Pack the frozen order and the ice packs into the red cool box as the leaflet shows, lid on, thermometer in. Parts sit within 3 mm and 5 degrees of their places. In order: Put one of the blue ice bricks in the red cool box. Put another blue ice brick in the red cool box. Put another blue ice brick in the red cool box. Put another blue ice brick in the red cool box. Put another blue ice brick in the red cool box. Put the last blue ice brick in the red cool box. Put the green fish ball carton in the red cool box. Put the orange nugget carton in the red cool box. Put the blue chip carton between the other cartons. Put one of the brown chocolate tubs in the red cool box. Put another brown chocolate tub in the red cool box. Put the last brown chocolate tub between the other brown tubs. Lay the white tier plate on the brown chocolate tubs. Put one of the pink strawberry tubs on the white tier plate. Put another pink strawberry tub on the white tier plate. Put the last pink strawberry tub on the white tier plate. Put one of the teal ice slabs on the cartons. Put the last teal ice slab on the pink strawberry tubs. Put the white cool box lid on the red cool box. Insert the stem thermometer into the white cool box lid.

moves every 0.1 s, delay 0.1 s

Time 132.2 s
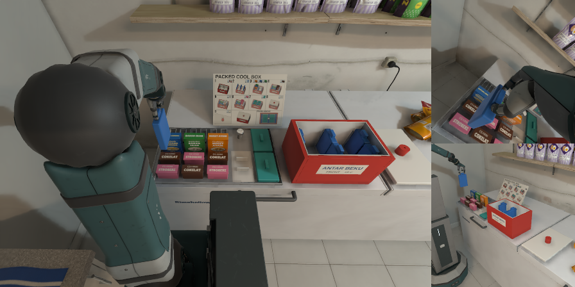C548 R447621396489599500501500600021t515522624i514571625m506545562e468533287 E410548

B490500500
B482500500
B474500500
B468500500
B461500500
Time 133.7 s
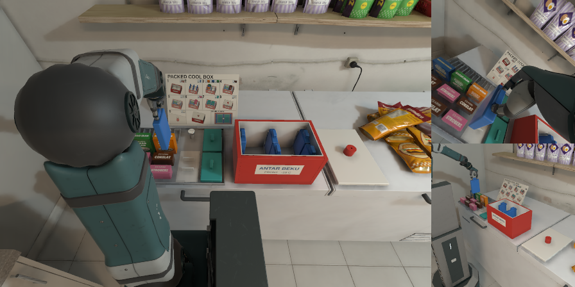C548 R447621396489599500501500600021t514522624i514571626m506545562e464533287 E410548

B428500500
B430500500
B432500501
B435500501
B439500500
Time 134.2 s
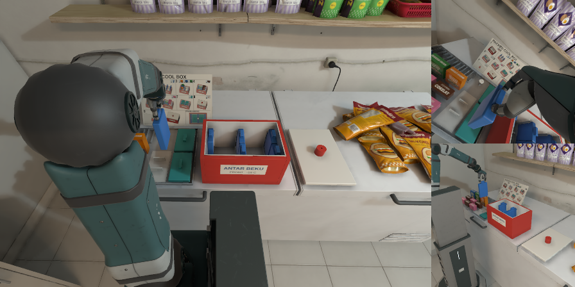C548 R447621396489599500501500600021t514522624i514571626m506545562e464533287 E410548

B444500500
B449500500
B455500500
B461500500
B467500500
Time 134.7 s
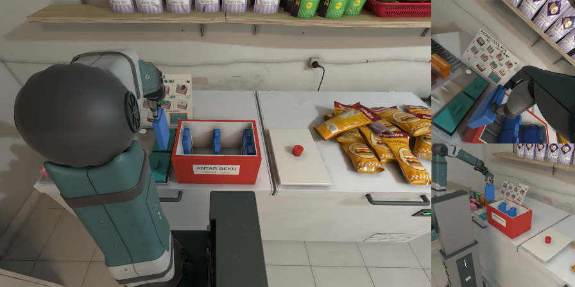C548 R447621396489599500501500600021t514522624i514571626m506545562e465533287 E410548

B474500500
B482500500
B489500500
hold
hold
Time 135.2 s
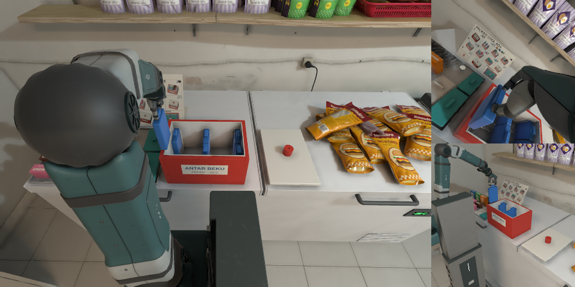C548 R447621396489599500501500600021t514522624i514571626m506545562e468533287 E410548

hold
hold
hold
R506500499500500499500
R511501498
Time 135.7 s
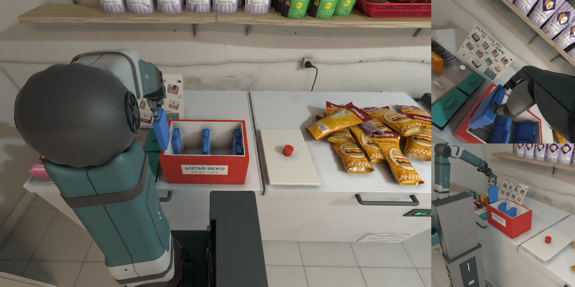C548 R447621396489599500501500600021t514522624i514571626m506545562e468533287 E410548

R514501498500500498500
R514502499500500498500
R512506499500500498500
R509510499
R504512499
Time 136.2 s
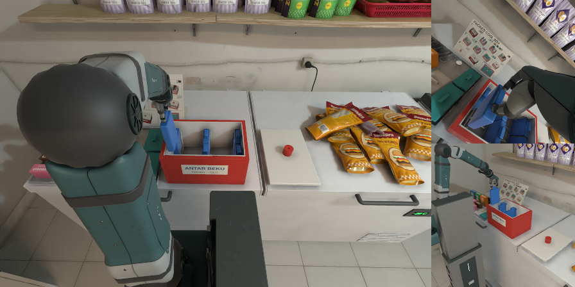C548 R454624395492600500501500600021t514522624i514571626m506545562e469533287 E410548

R500513500
R498513499
R498511500
R497509500500500501500
R496509500
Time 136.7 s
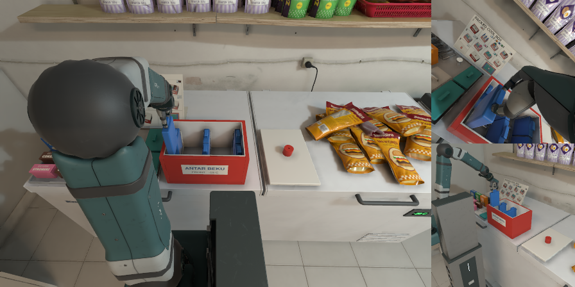C548 R454631395492600500501500600021t514522624i514571626m506545562e469534290 E410548

R495509499500500501500
R496509499
R497509499
R498510500
R499511500
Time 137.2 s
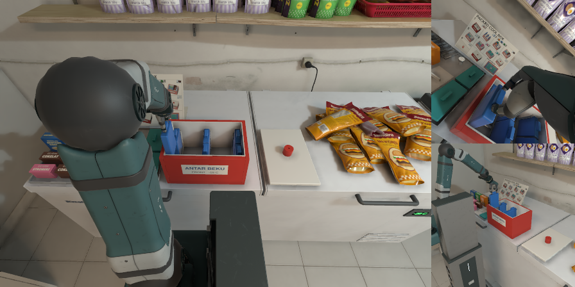C548 R452636395491600500501500600021t514522624i514571626m506545562e468534294 E410548

R500512500
R500511500
R500510499
R500505500
R500501500
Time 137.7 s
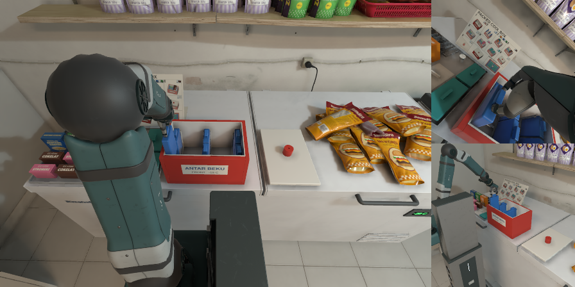C548 R451643395491600500501500600021t514522624i514571626m506545562e467536297 E410548

hold
hold
R501508500
R502519500
R501532500
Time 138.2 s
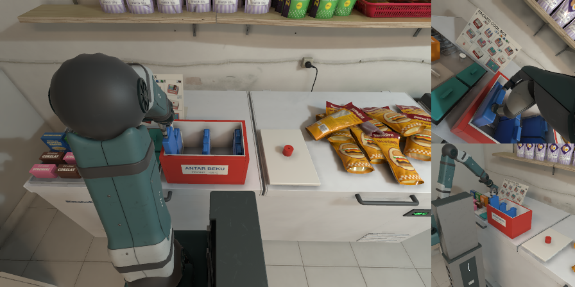C548 R452646395491600500501500600021t514522624i514571626m506545562e467536299 E410548

R501539500
R501540499
R501535499
R500526499
R500518499
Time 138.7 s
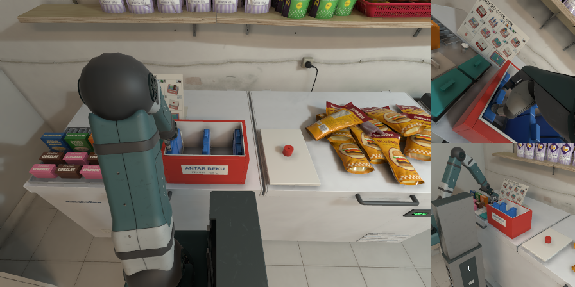C548 R452665395491600500501500600021t514522624i514571626m506545562e466542313 E410548

R500513499
R501510499
R501505500
hold
hold
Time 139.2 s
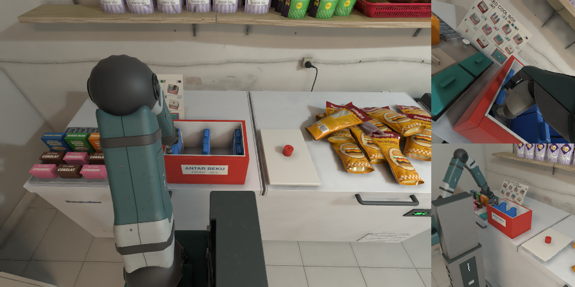C548 R452671395491600500501500600021t514522624i514570626m506545562e465545318 E410548

hold
R500499500500500500500
hold
hold
hold
R500499500
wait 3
R500500500t502517496i503483495
Rt501505499i501495499
Rt500499500i500501500
Rt500497500i500503500
Rt500495500i500506500m500500501
Rt500489500i500512500m500499505
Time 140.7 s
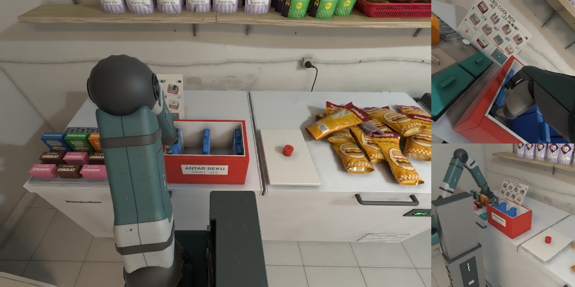C548 R452671395491600500501500600025t514519624i514573626m506545562e465545318 E410548

Rt500492500i500509500m500498507
Rt501496500m500498508
Ri501500500m500500506
Rm500501505
R500499500t500501500
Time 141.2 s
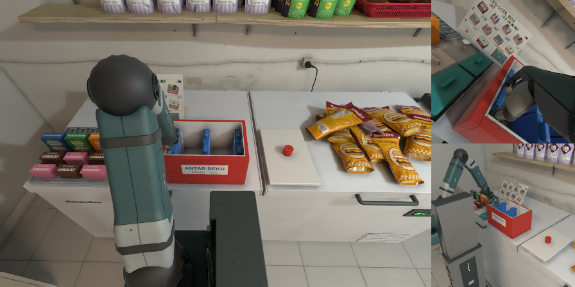C548 R452671395491600500501500600037t515511624i515582626m506543572e465545318 E410548

R500494500
R500487500
R500477500
R501471501
R503472505
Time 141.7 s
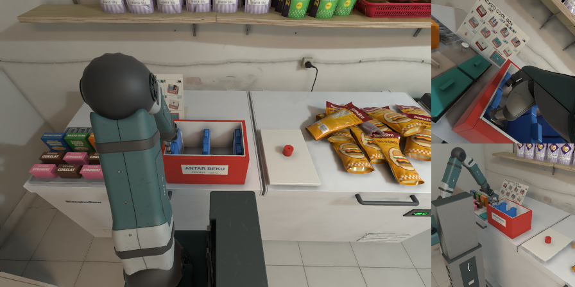C548 R452664395491600501501500600036t515512624i515582626m506544574e466543314 E410548

R507478513502500499500
R513487525505500498500
R518494534506501497500
R521497540507501497500
R523497542508501497500
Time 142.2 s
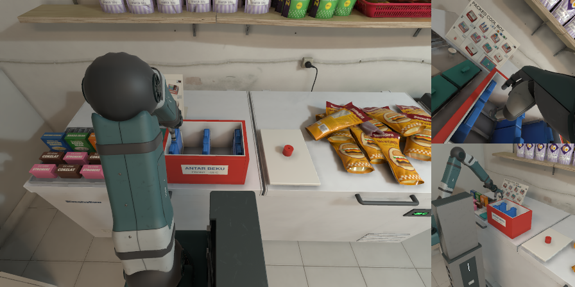C548 R458655407494600507502493600036t515512624i515582626m506544574e468542312 E410548

R523497541509501496500
R521498537508500496500
R516499528506500497500
R511499518504501499500
R506499508
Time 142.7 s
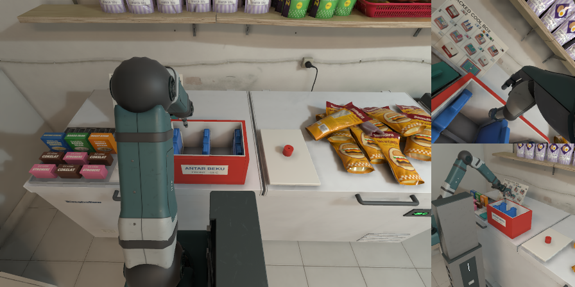C548 R468654426500598519502481598036t515512624i515582626m506544574e471548322 E410548

hold
hold
R500500500
B502500500
B508500500
B516500500
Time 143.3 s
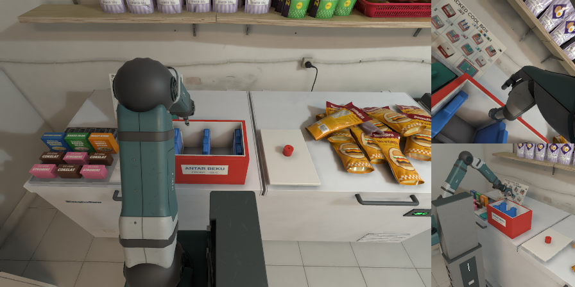C548 R469654428500598520502480598036t515512624i515582626m506544574e471549324 E410548

B524500500
B531500499
B538500499
B545500499
B551500499
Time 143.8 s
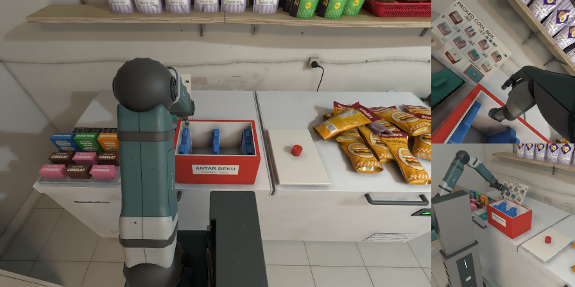C548 R469654428500598520502480598036t515512624i515582626m506544574e471549324 E410548

B556500499
B561500499
B565500499
B568500499
B571500499
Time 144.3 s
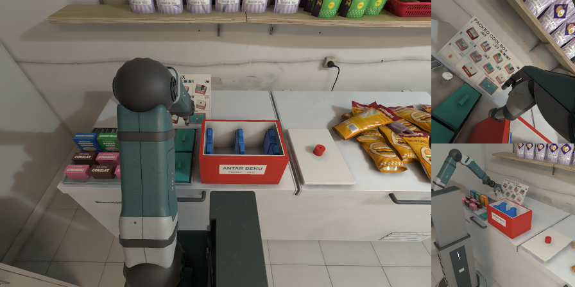C548 R469654428500598520502480598036t515512624i515582626m506544574e471549324 E410548

B572500499
B572500499
B572500499
B571500499
B568500499
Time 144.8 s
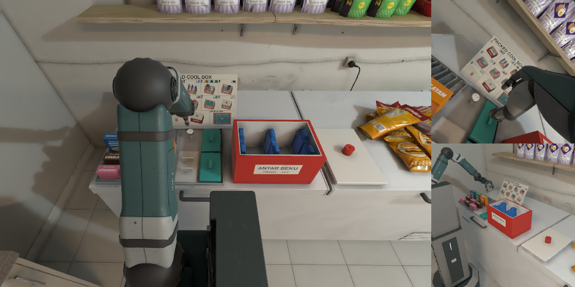C548 R469654428500598520502480598036t515512624i515582626m506544574e471549324 E410548

B565500499
B561500499
B557500499
B551500499
B545500499
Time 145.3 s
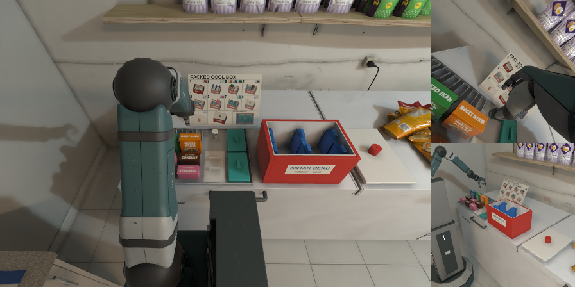C548 R470654428500598520502480598036t515512624i515582626m506544574e471549324 E410548

B538500499
B532500499
B524500500
B516500500
B508500500
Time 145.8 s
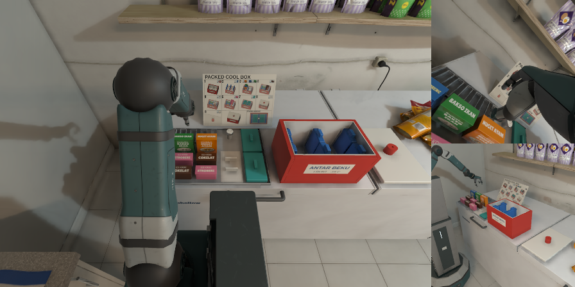C548 R470654428500598520502480598036t515512624i515582626m506544574e472549324 E410548

hold
hold
hold
hold
R497506500t500496500i500504500
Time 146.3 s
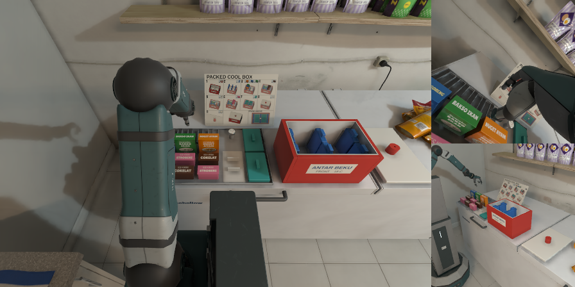C548 R469654428500598520502480598036t515512624i515582626m506544574e471549324 E410548

R493514499500499501500
R489525499
R486534499500499501500
R487538498500499501500
R491536498501499501500
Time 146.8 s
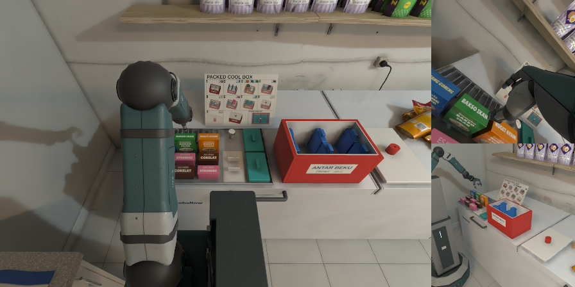C548 R465664428499598520501480598042t515508624i515586626m506544574e470553329 E410548

R495528499
R497519500
R498509500
hold
R500500499
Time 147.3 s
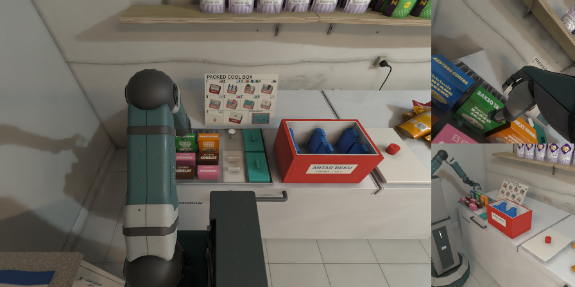C548 R462677427497598521500479598042t515508624i515586626m506544574e469560336 E410548

hold
R500501500
R500507500
R500514500
R500518500
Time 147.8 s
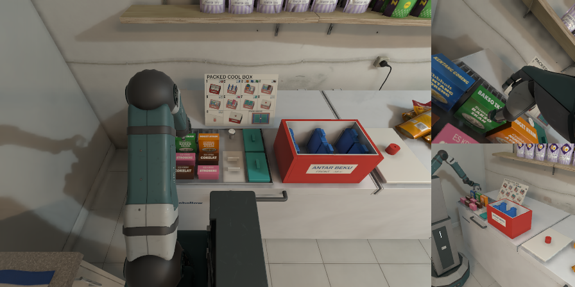C548 R462678427497598521500479598042t515508624i515586626m506544574e469561337 E410548

R500520500
R500519500500499499500
R500516500
R500509500500500500500
hold
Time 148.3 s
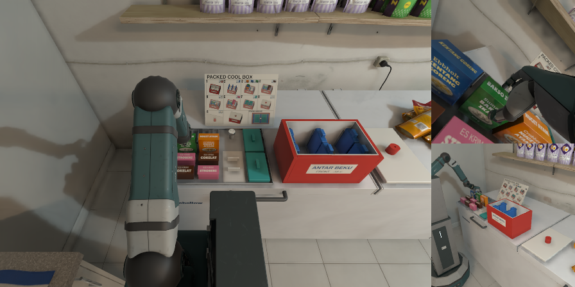C548 R462688427498598521499479598042t515508624i515586626m506544574e468568342 E410548

hold
hold
R500500500
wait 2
Rt500513500i500489500
hold
Rt500512500i500489500
Rt500509500i500494500
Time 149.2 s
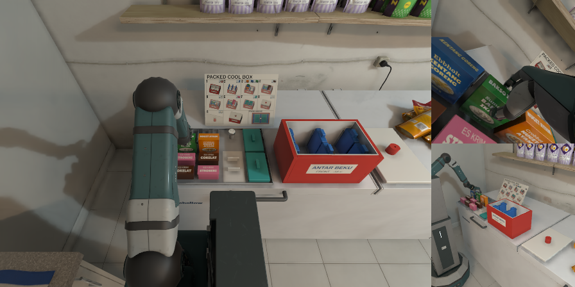C548 R463689427498598521500479598029t515517625i515578626m506544574e469568342 E410548

Rt500501499i500494499
Rt501512497i501484496m500500498
Rt502523494i503474493m500500497
Rt503528493i504473492m500500497
R500496500t503529492i504472492m500500497
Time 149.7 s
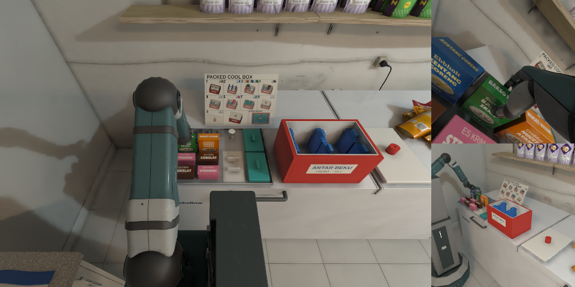C548 R463689427498598521500479598025t515519624i515573625m506544572e468568342 E410548

R500489500t503530492m500500497
R500480500m500500497
R500471499m500500497
R500462499
R500455500m500500497
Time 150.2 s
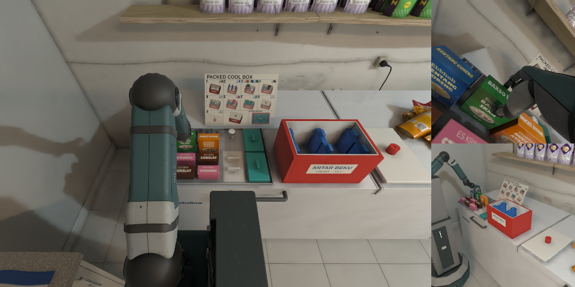C548 R463681427498598521500479598024t515519624i516572625m506544568e469563338 E410548

R500451500
R500450500t503529492i503474492m500500497
R500449498
R501450495
R502452492i502475492m500501499
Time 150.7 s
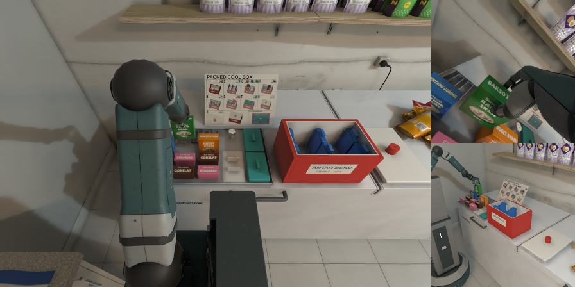C548 R463656427498598521500479598024t515519624i516572625m506544564e469549324 E410548

R503456490500501500500
R503464490
R503475492
R502485496t503527493
R501493499
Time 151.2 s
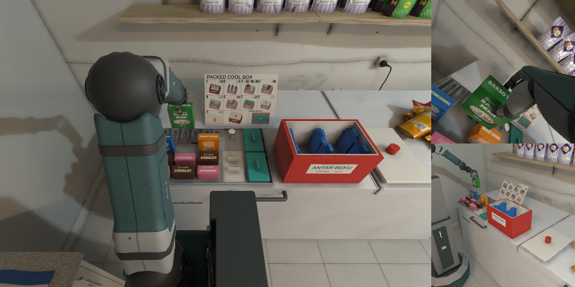C548 R464635422498598521501479598025t515519624i514572625m506545563e470540310 E410548

hold
hold
Rt502527493i504476493
B496500500
B490500500
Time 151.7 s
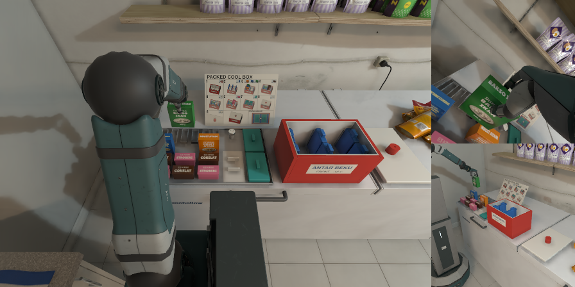C548 R464634422498598521501479598025t516519624i515572625m506545563e470540309 E410548

Rt501527493 B482500500
B474500500
B466500500
B460500500
B454500500
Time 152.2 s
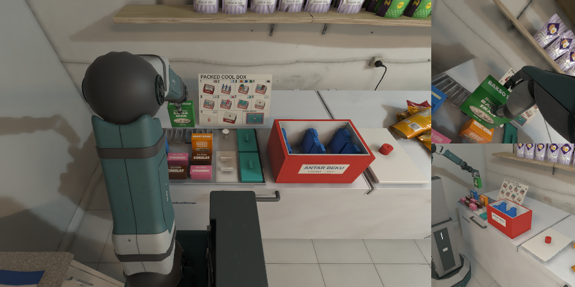C548 R465634422498598521501479598025t515519624i515572625m506545563e470540309 E410548

B448500501
B442500501
B438500500
B435500500
B432500500
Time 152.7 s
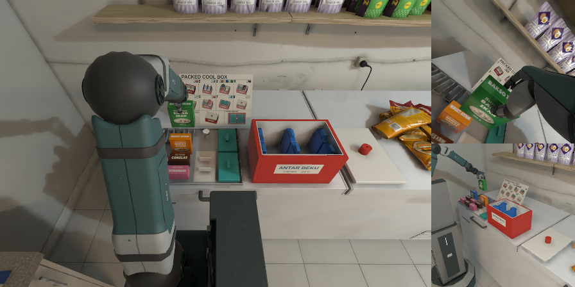C548 R464634422498598521501479598025t515519624i515572625m506545563e470540309 E410548

B430500501
B428500501
B427500501
B428500500
B429500500
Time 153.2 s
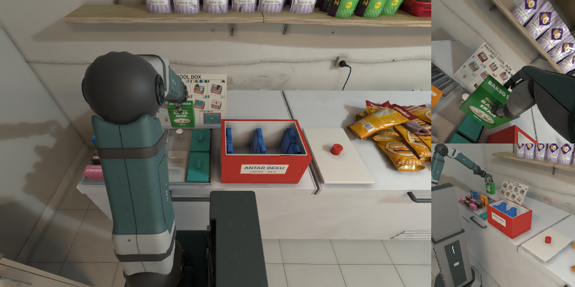C548 R464634422498598521501479598025t515519624i515572625m506545563e470540309 E410548

B431500500
B434500501
B438500501
Rt503528493 B443500500
B447500500
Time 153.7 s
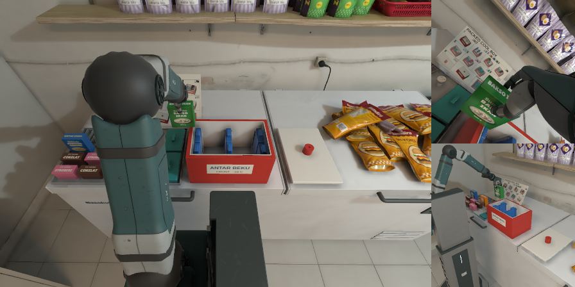C548 R464634422498598521501479598025t514519624i515572625m506545563e469540309 E410548

B453500500
B459500500
B466500500
B473500501
B481500500
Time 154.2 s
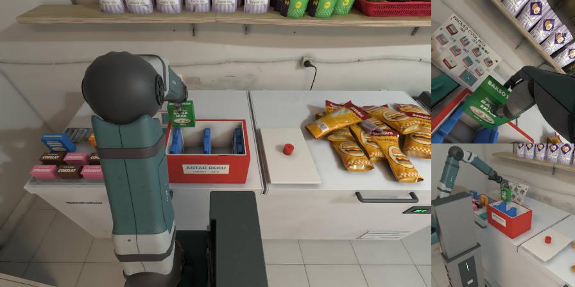C548 R464634422498598521501479598025t515519624i515572625m506545563e469540309 E410548

B488500500
hold
hold
hold
hold
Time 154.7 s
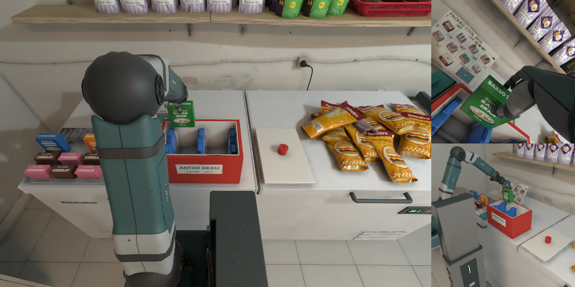C548 R464634422498598521501479598025t515519624i515572625m506545563e470540309 E410548

hold
R501503499499500500500
R502508499497500499500
R502512499
R502513499499500500500
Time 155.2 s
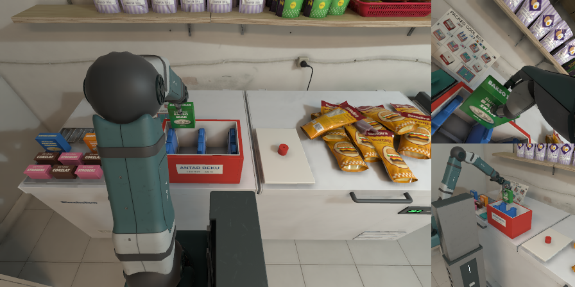C548 R465636422499598519500481598025t515519624i515572625m506545563e470541310 E410548

R501513498
R500511498
R500505499
hold
hold
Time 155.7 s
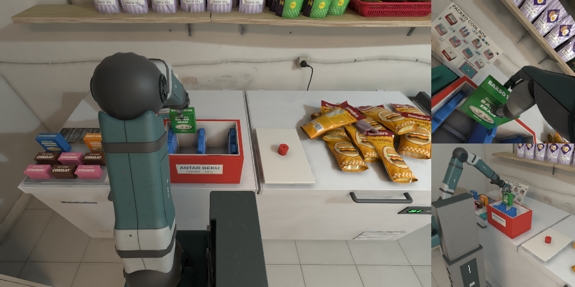C548 R465642421499598518501482598025t515519624i515572625m506545563e470542313 E410548

R500507499501500500500
R500516498502501501500
R500525498502501501500
R501530498502501501500
R501537498502501501500
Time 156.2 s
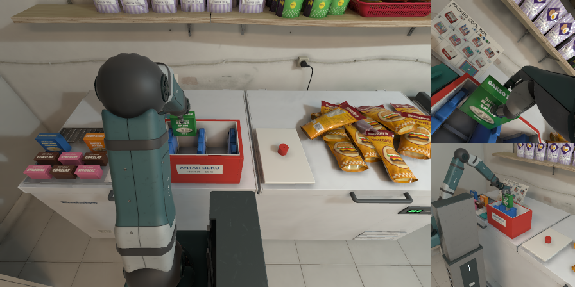C548 R465648421498598520502480598025t515519624i515572625m506545563e470544316 E410548

R500542499502500500500
R500540501502500500500
R500535502
R500529503
R500525503
